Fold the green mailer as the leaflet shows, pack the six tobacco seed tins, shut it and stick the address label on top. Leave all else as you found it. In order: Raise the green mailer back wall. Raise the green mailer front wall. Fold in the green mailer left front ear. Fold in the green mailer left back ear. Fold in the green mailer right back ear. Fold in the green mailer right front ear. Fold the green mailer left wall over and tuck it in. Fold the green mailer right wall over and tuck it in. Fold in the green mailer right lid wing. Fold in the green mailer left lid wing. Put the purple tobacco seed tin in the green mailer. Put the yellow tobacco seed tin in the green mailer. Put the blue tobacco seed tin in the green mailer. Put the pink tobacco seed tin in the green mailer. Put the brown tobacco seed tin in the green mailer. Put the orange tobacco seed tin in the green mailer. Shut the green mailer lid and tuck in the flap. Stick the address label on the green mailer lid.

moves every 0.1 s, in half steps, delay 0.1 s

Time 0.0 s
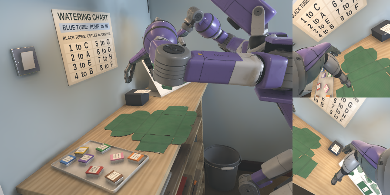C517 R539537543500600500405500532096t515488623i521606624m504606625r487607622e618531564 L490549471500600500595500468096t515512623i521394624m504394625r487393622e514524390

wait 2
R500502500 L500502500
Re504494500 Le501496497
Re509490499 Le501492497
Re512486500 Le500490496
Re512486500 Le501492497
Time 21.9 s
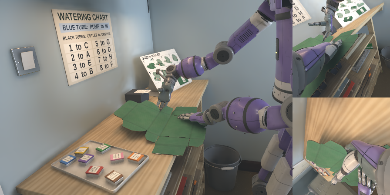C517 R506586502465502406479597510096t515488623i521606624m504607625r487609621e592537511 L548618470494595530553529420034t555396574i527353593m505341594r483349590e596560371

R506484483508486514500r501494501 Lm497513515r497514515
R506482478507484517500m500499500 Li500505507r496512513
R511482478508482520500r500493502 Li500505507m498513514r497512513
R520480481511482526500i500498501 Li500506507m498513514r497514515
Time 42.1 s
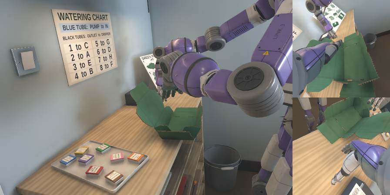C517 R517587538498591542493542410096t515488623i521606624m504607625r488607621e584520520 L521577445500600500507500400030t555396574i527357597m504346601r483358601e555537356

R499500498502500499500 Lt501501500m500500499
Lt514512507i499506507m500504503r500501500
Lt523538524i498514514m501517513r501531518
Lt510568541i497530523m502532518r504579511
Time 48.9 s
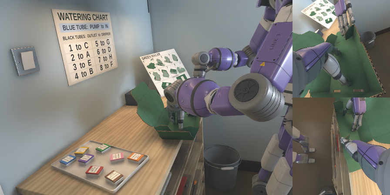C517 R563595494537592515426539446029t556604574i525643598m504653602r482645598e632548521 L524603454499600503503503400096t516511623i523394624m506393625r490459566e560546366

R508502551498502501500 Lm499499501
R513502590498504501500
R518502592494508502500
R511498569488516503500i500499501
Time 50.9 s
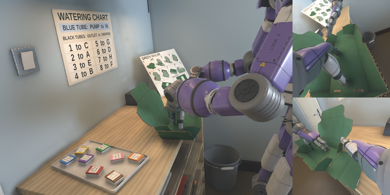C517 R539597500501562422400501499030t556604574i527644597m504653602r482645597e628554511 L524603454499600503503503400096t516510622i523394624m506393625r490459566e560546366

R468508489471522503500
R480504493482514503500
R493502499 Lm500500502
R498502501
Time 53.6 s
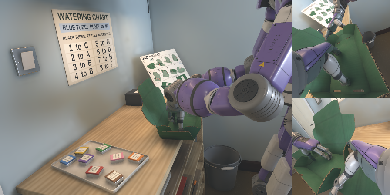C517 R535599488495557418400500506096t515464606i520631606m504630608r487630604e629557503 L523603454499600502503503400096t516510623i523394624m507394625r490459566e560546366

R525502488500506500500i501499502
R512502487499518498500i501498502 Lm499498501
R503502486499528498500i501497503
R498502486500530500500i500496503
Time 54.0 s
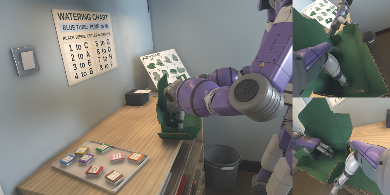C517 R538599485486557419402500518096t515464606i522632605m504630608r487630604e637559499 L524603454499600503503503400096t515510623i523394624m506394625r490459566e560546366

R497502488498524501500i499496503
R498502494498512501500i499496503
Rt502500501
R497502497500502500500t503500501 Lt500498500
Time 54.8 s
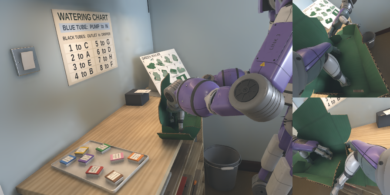C517 R537599485478556421404500527096t513464607i521629608m504630609r487630605e641560495 L524603454499600503503503400096t515510622i523394624m506394625r490459566e560546366

R490502497t502512510m500488510r500489509
R488502498t502512509m500501498r500488509
R490504497t502511507m500503496r500488508 Lm500497500
R490504497t502505504i500497501m500495501r500501500
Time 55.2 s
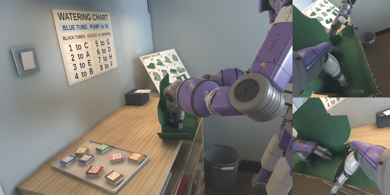C517 R536599485477556421404500527096t513471614i521629608m504627611r487616617e639560496 L524603454499600503503503400096t515510623i523394624m506394626r490459566e560546366

Rt502501499i500495503m500493505r500503497 Lm500496500
R495502498t501499498
Rt500501499r500501499
R496502500t501505503i500497502m500498501
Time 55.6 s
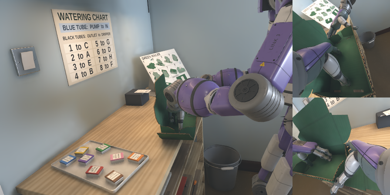C517 R535599485477556421404500528096t513469611i521626610m504622616r487619614e639560495 L523603454499600503503503400096t515510623i523394624m507394625r490459566e560546366

R496502500t501506504i500497502m500498501
Rt501507504i500496502m500497501 Lm499496500
R496500500t500506504i500495503m500496502r500499501
R496500502t500506504m500495502
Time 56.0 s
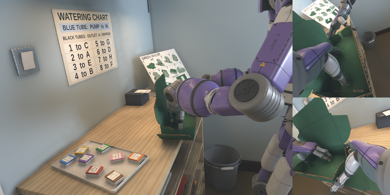C517 R535598486477556421404500528096t513473614i521624611m504621616r487619615e639560495 L523603454499600503503503400096t515510623i523394624m506394625r490459566e560546366

Rt500507504i500495503
R496502502t500508504i500495503m500496502r500499501
Rt500509504i500494504m500495502r500498501
Rt500510504i500494504m500494502
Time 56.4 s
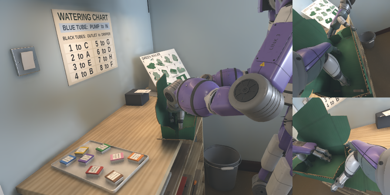C517 R535598486476556421404500528096t513476616i521621613m504619617r487617616e639560496 L523603454499600502503502400096t515509623i523394624m506394625r490459566e560546366

Rt500512505i500493504m500493503r500498501
Rt500512505i500493504m500493503r500498501
Rt499512505i500493504m500493503r500498501
Rt499512504i500493503m500492502r500498501
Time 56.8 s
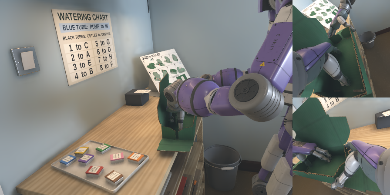C517 R535598486476556421404499529096t513480618i521618616m504617619r488615617e639560496 L523603454499600502503503400096t515509623i523394624m506394625r490459566e560546366

Rt499512504i500493503m500492503r500497502
Rt499512504m500492503
Rm500491503
Rt499512504i500493504r500499501
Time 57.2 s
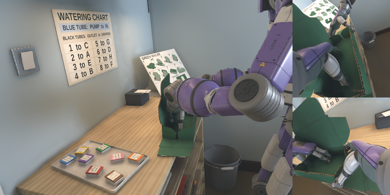C517 R535598486476556421404499529096t513481619i521617617m504616620r488612619e639560495 L523603454499600502503503400096t515509623i523394624m506394625r490459566e560546366

Rm500491503
hold
hold
hold
Lt501499500
hold
hold
hold
hold
hold
Rt499513504i501493503m500490503r500499500
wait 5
Lt502498500
hold
hold
Lm499497500
hold
hold
hold
hold
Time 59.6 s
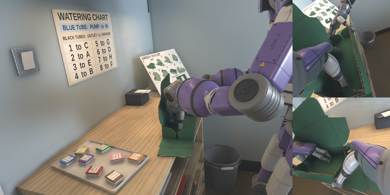C517 R535598486475556421404499529096t513481619i522616617m505616620r488610619e639560495 L523603454499600502502502400096t516510622i523394624m506393625r490459566e560546366

L502514499t501496502i500502500m499499500
L502500499t500486503i500509501m500506500
L502484499t500481502i500514501m500512500
L502464499497504499500t500484501i500514501m501514501
L501450497498508501500t499490500i500512500m500513501
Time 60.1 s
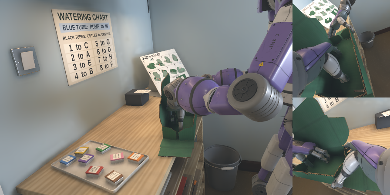C517 R535598486476556421404499529096t513481619i522616617m505615621r488610619e639560495 L524599454500600501501501400072t516493625i523408625m506404625r490459566e558545366

Rt500514504i499494502 L504446494497512499500t499492500i500512500m500512500
L503448492499512498500t500492500i500511500m500512500
L500452485500512500500i500505500m500511500
L498460475500510500500t500499500i500504500m500505500
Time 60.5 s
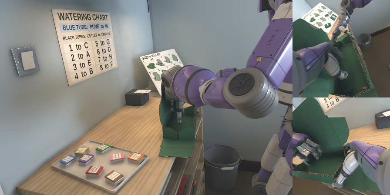C517 R535598486476556421404499528096t513481619i522616617m505616621r488610619e639560495 L524588452499600500493500400050t515484625i523421626m506419625r490459566e555541363

L491476463499508498500t500502500i500501500m500501500
L487496453499508498500t501487498i500509499m500506498r500500498
L484512450499508498500t500499500i500501500m500502500r500501500
L484520455500508500500t500492499i500504499m500505499r500500499
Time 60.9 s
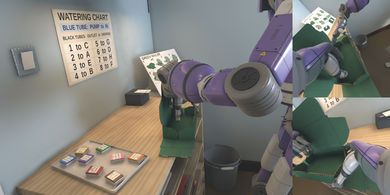C517 R535598486476556421404499528096t513481619i522616617m505616621r488610619e639560496 L522586443500600500487500401038t516478624i523427625m506424624r490460565e555537357

L487532462500506500500t499506501i500496501m500499501r500500501
L492542469500506500500i500497500
L496548480499508498500
L498546490500506500500t500502500m500499500
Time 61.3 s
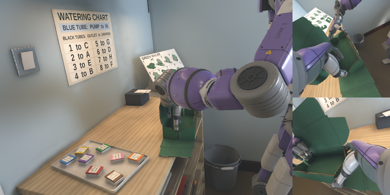C517 R535598486476556421404499528096t513481619i522616617m505616621r488610619e639560496 L520593436500600500482500402045t515483625i523423625m506423625r490460566e556537354

L501532497500504500500
L502512499
hold
hold
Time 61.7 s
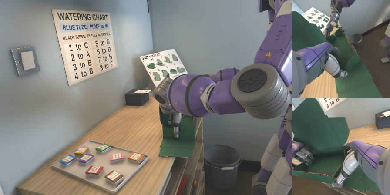C517 R535598486476556421404499528096t513481619i522616617m505616621r488610619e639560496 L520597436500600500480500402046t515484625i523423625m506423625r490460566e557538355

L504502500
L510502503
Rt501514504 L511502511
L508502519
L506502526
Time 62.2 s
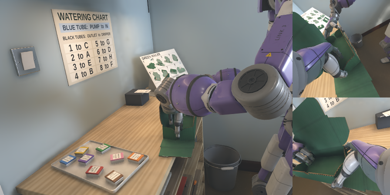C517 R535598486476556421404499528096t513481619i522616617m505616621r488610619e639560496 L522598437500600500480500402047t514484625i523423625m506423625r490460566e557539356

L505502524
L502502516
L502502510t501492499
Lt501490499
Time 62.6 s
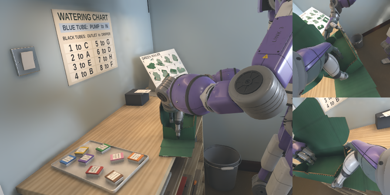C517 R535598486476556421404499528096t513481619i522616617m505616621r488610619e639560496 L522598441500600500480500402054t515491625i523423625m506423625r490460566e557540358

Lt501488499
L502500504t501487499
Rt499509503i500497501m499495501 Lt501487499
R500502494t500501500i500499500m500499500 Lt501486499
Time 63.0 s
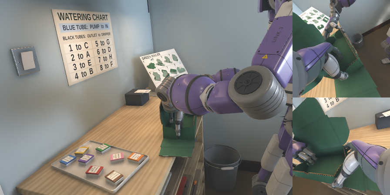C517 R535598486476556421404499528096t513481619i522616617m505616621r488610619e639560496 L522598441500600500480500402050t515487624i523423625m506423625r490460566e557540358

Rt500499499i500501499m500501499r500501499 Lt501487499
R497502493t499499499i500501499r500502499
R498502494 Lt499496500
Rt499500500 Lt499500500
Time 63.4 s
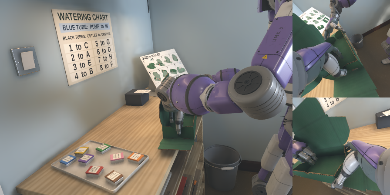C517 R534599485476556421404500528096t513480618i522619615m505618619r488612619e639560495 L522598441500600500480500402038t516476623i523423625m506423625r490460566e557540359

Ri500499501 Lt499502501
Rt500500501 Lt499504501
Lt499504501
Lt499504500
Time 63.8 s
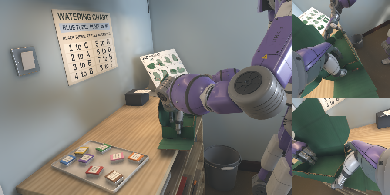C517 R534599485476556421404500528096t513478617i522619615m505618619r488612619e639560495 L522598441500600500480500402041t515479624i523423625m506423625r490460566e557540359

Rt500502501i500498501 Lt499504500
Rt502502501i499502500m499497501r500502499 Lt499504500
Rt502508503i499499501m499495501 L498496490
Rt501515505i499494503m499493502 L494486479t500502500
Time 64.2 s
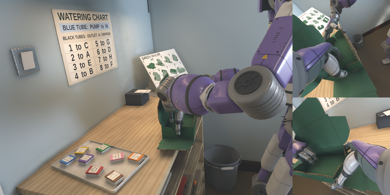C517 R534599485477556421404500528096t514477618i522621615m505618619r488613618e639560495 L522598441500600500480500402046t514483625i523423625m506423625r490460566e557540358

R500500500t500520506i499490504m499492502 L495458472t501500500
Rt499517505 L499424472
Rm500491502 L495428450508502499500
Rt499515504i500493503 L488466417517504495500
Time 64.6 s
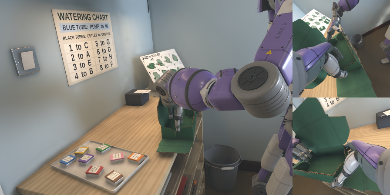C517 R535598485477556421404500528096t514482619i521618616m504617619r488614618e639560495 L522586435499600501480501402047t515484625i523423625m506423625r490460566e556534349

L481498395527504491500
Rt498514504 L477512386531504492500
L479526390533504491500
L482538391533504491500
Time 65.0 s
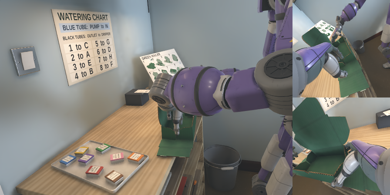C517 R534598485477556421404500528096t514482619i521618616m505617619r488614618e639560495 L518586414505598521477521405047t515484625i523423625m506423625r490460566e564529337

L485550398531504492500
L487562404527504493500
L493570429524502495500
L501574465517500495500
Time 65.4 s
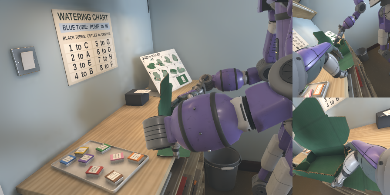C517 R534598485477556421404500528096t514482619i521617616m505617619r488614618e639560495 L515596394511590542477543413047t515484625i523423625m506423625r490460566e565535342

Rt498514504i501494503 L503576486513500495500
L505556496507502497500
L503524501
hold
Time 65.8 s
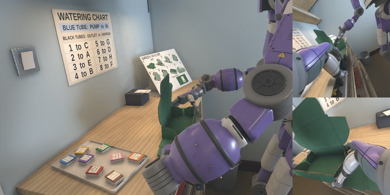C517 R534599485477556421404500528096t513482619i522618616m505617619r488614618e639560495 L515608391513585551478552418047t515484625i523423625m506423625r490460566e559539353

hold
L506522500490500502500
Rt497514504m499490503 L512540502483500505500
L513530510486500503500
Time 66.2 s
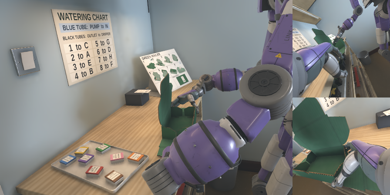C517 R534599485477556421404500528096t513482619i522618616m505617619r488614618e639560495 L516611391512588546477548415047t515484625i523423625m506423625r490460566e560540353

L507506517
L504482516504500498500
L502466516507500497500m500495501
R500502496 L502456521510500498500m500493501
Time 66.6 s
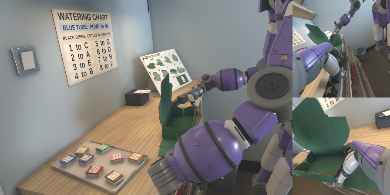C517 R535598486476556421404500529096t512482619i522618616m505617620r488614618e639560496 L518611393512589544477545414044t515484625i523423625m506428624r490460566e563540350

R500502496500500500500 L499452529510502498500m500491502
R501504493500504500500 L485446536506504498500m500490502
R500504494500506500500 L468444539502508499500m500492501e473482502
R500502496500510500500 L458446539500510500500m500496500
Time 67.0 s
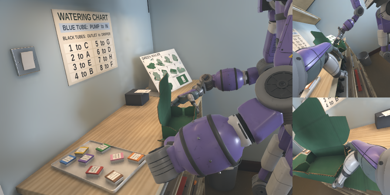C517 R535598486475556421405500530096t512481619i522618616m505617620r488614618e640560495 L516601399514587548476550417048t515484625i523423625m506420626r490460566e562538348

R498500496500512500500t499515504r500499501e517502493 L456456541499512498500m500498500
R499502498500512500500 L461462542500512500500m500500499
R500502500501510502500e515498500 L470472538500510500500m500501500
L483484522m500502500
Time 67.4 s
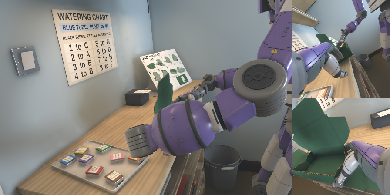C517 R534599485469556423407500538096t512482619i522617616m505617620r488613618e643560494 L507592407518587547469550419048t515484625i523423625m506419625r490460566e553535355

R501500497500502500500 L493494509500502500500m500502500
Lm500502500
L500500500m500502500
L502498506
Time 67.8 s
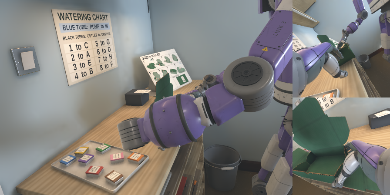C517 R534598485468557424408500539096t512482619i522617616m505617620r488613619e643560494 L506590409519587547468550420047t515484625i523423625m506421626r490460566e551535357

L511486528500498500500
L522472554
L530466568
L529474572502500499500m500500499
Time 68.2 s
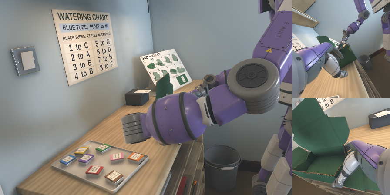C517 R534598485468557424408500539096t512482619i522617616m505617620r488613619e643560494 L509586417518587546468550419046t515484625i523423625m506424625r490460566e555536354

R498502496 L529500570509500496500
Rt502515505 L529524572513500495500m500495500
Rt506518506i502491504m501492502 L530540570507502495500m499492501
Rt504518505i498494502m499492502 L517528552m500495501
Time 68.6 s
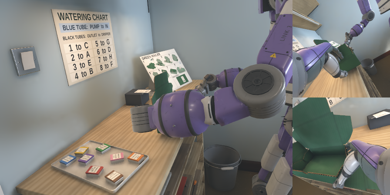C517 R535599486467556424408500540096t511481618i522617616m505617620r488613619e643560494 L515587430521582553470557423044t515484625i523425625m506424624r490460566e557541360

L513524538491500504500m500497501
L513524531485500506500i501497501
L508516519487500505500
hold
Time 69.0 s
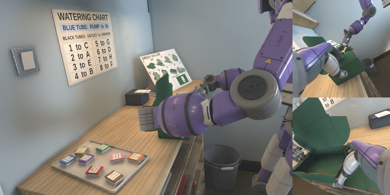C517 R535598485468557424408500539096t511482619i520618615m504617620r488613619e643560494 L517591438519585548469552420047t515484625i524422625m506422625r490460566e558543362

Rt501517505m501491502 Lm500499501
Lm500500501
Rt501513504i500496502m501493502 L502504499498500501500t500497500i500504500m500502501e497496493
Rt500504502i500499501m500498501 L508508503485498506500t500495500i500506500m500505500
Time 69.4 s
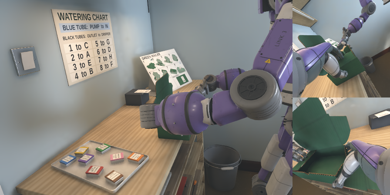C517 R535599485468557424408500539096t511482619i520618615m504617619r488613619e643560494 L517591438518586547469551420048t515484625i524422626m506421625r490460566e558542361

R497502497t500501500i499500500m499500500 L514514507470496510500t500495500i500506500m500505500
R498500494t500501500i499499500m499500500 L510516504464496512500t500495500i499500500m500500499
Ri500499500 L505520502464498512500t500493499i499504499m500503499
R498500494 L502520499467500514500t501493499m500503499r500500499
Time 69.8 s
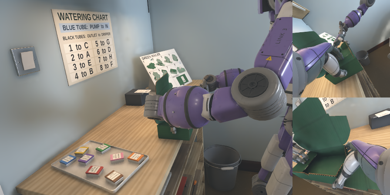C517 R534599485468557424408500539096t511481618i520619615m504619619r487614618e643560494 L519594439511595529468531410039t515479625i523427626m506424625r490460566e557540358

L499518498469502513500i500505500m500504500r500500498
Rt501502501i500498501m500498501 L498514496470500510500t501495499i500504500m500503500
L498512496473500509500m500503500r500500498
Rt501503502 L498508494481500508500t500496499i500503499
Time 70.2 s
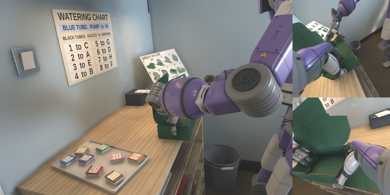C517 R534599485468557424408500539096t511480618i520619615m504619619r487614618e643560493 L519597438503600507466508406030t515474624i523431625m506428625r490460564e554538359

Rt501504502i500497502m500498501 L498506494489500505500t500496500i500503500m500502500
L497504493t500496500i500504500m500502500
Rt501505502m500497501 L497502493500500500500t500496499m500503499r500500499
Rt501505502 L496502491511500495500t500494499i500506499m500504499
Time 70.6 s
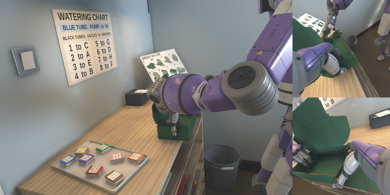C517 R534599484468557424408500539096t512480618i520619615m504618620r487613619e643560493 L518598436500600500466500406024t515471623i523433625m506432624r490460563e553537359

Rt501506502 L497500493520500492500t500493498i500507498m500504499
Ri500497501m500497500 L497498493527500491500t500493498m500504499r500499499
Rt500506502 L498498494529500491500t500492498i499508498m500504499
Rt500506502 L498498494526500489500t500492498m500504499
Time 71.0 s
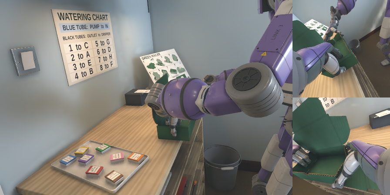C517 R534599484468557424408500539096t513480618i520618615m504618619r487613619e643560493 L518597435505599515466516407018t515468623i524435625m506435624r490459562e556539357

Rt499507502 L498498494524500490500t501491498i499507498m500504499r500500499
Ri500497502 L498498496517500493500t501490498i499507498m500505499
Rt499507502m500497501 Lt501490497i499508498
Ri500496502 Lt501490497i499509498m500506498r500500499
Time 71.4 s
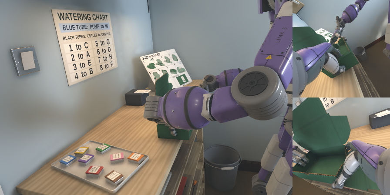C517 R534598485468557424408500539096t512481618i520619615m504618619r487613619e643560493 L518597435511595529468531411010t515464622i523439624m506438623r490459561e557540357

R499502498t500507502 Lt501489497i499508498m500506498
Ri500495502 Lt502488496i499508498
Rt500507503 L502502504489500505500t502485495i499509497m499506498
Rm500496502 L503506507473500509500t502484494i499509497m499506497
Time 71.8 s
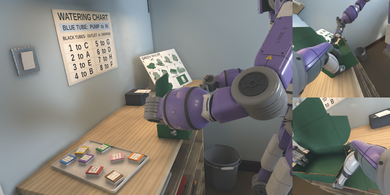C517 R534599485468557424408500539096t511482618i520619615m504618619r487613618e643560493 L518597435510595528468530410006t515462622i523442624m506441623r490459560e557540357

L504508509466500512500t502483494i498509497m499507498r500499499
Ri500495502m500495501 L504510509467500514500t502481493i498509497
Rt501508503 L502506504483500507500t503479492i498509497m500506498
L500504500506500498500t503477491m500506498r500500499
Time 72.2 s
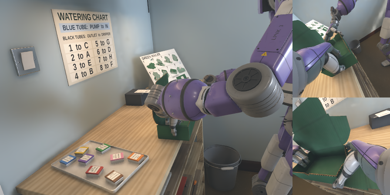C517 R534598485467557424408500539096t511481618i520618615m504618619r487613618e643560493 L518598435502600507466507406005t515463623i523444624m505444622r490458559e554538358

Rt501509503 L498502496520500492500t503475490i498510497m500507497
Rm500496502 L498500496525500492500t503474489i498511496m500508496
L499498498525500492500t503474488i498513495m500510495r500500499
L499496498523500493500
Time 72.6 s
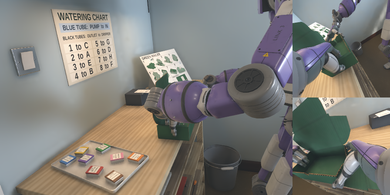C517 R534599485468557424408500539096t511481618i520618615m504618619r487613618e643560493 L518598435507598520467521408004t515462623i523443625m506443623r490458558e557540357

Rt501510503 L500496500517500493500t503473487i498514494m499512494
Rm500495501 L500498500
Rt502510504i500496503 Lt504472486i497516493m499513493
Lt504471485i496516493m499514492r500499499
